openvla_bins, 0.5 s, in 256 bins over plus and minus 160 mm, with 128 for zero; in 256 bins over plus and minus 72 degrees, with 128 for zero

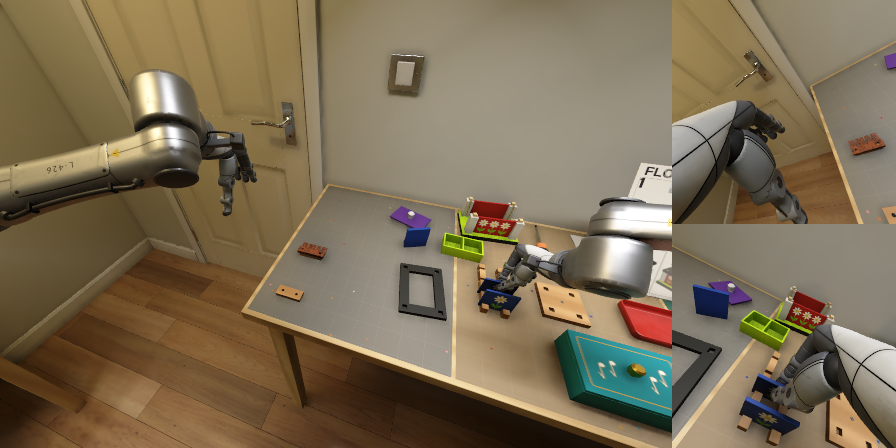R 378 133 615, -21 69 69, 33 -62 71, 0, tips 17 39 135, 18 57 136, 7 47 80, -11 44 71. L -203 -68 576, 0 76 66, -7 65 -75, 104, tips 9 10 133, 25 -112 135, 7 -113 135, -11 -113 131. Camera 565, 0 -75 -66

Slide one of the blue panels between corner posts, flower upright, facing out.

128 89 96 128 129 129 0 129 130 127 128 128 128 128 128 124 128 128 125 128 128 128 128 128 128 255 128 128 128 128 128 128 128 128 128 128 128 128
